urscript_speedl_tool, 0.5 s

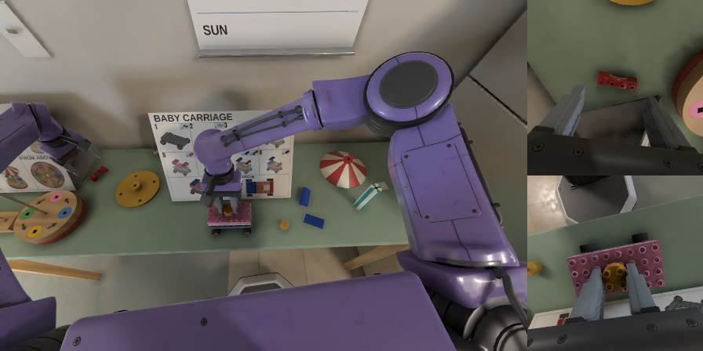R -103 514 230, 1 97 -24, -100 1 -1, 31. L -629 540 412, -11 99 5, -42 0 -91, 76. Base. Camera 617, 0 83 55, 100 0 0

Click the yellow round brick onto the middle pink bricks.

speedl(in_tool([-0.003, 0.001, 0.019, 0.00, -0.01, 0.00]), a=5) # right
rq_move(202) # right
speedl(in_tool([0.000, 0.000, 0.000, 0.00, 0.00, 0.00]), a=5) # left
rq_move(50) # left
set_base([0.000, 0.000, 0.000])
